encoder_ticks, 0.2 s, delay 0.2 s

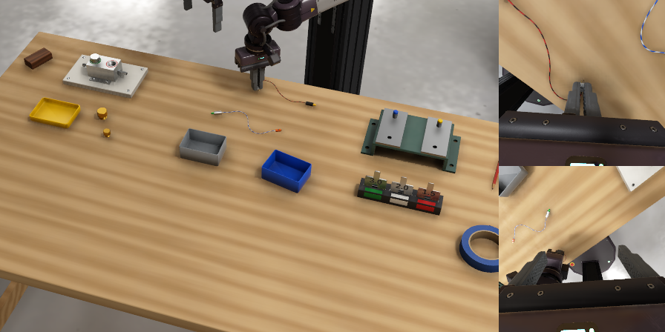R joints 19 -8 -40 94 16 -115 26, 442 43 232, 0 0 -100, 0 -100 0, 110. L joints -17 6 -17 100 -7 -82 -82, 338 137 16, 0 0 -100, 96 -29 0, 5. Torso joints 887. Camera 1352 1314 1305, -45 -53 -72, -77 64 1
2267,1958,1587,3121,2228,741,2347,110,1857,2120,1857,3185,1971,1116,1110,5,887

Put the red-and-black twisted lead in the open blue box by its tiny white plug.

2267,1959,1587,3122,2228,741,2347,110,1814,2108,1911,3296,1942,1048,1085,0,887
